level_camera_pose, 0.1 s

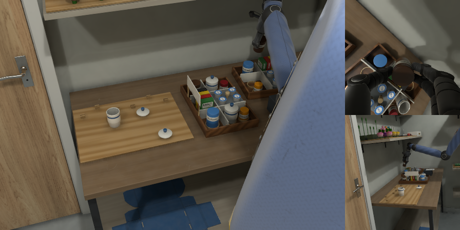R 406 832 1587, 0 92 40, 58 -33 74, 42, tips 0 -33 176, 15 31 178, -15 32 178. Base. Camera 1021, -1 63 78, 100 2 0
R602708647500592540558467574042t500500500i500500500m500500500 B500500500

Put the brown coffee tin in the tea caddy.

R615708648503592540558466574027t500522493i500483495m500482495
